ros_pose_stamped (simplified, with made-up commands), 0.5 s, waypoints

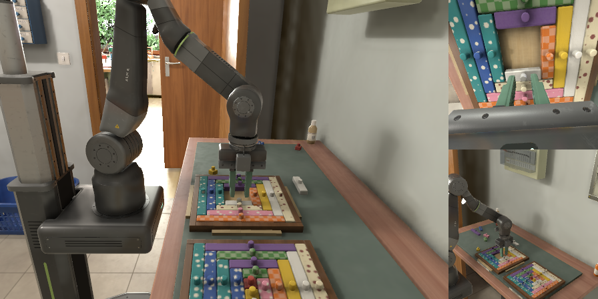R 404 -139 68, 0 0 -100, 100 0 0, 25. Base. Camera 326 -776 427, 5 93 -36, 100 -4 4
pose: {position: {x: 0.4042, y: -0.1393, z: 0.0680}, orientation: {x: -0.707, y: -0.707, z: -0.001, w: 0.002}}
gripper: {position: 0.0250}
base: {forward: 0.0000, left: 0.0000, turn_left: 0.000}

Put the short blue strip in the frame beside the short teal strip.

pose: {position: {x: 0.4280, y: -0.0533, z: 0.0980}, orientation: {x: -0.621, y: -0.784, z: 0.000, w: 0.001}}
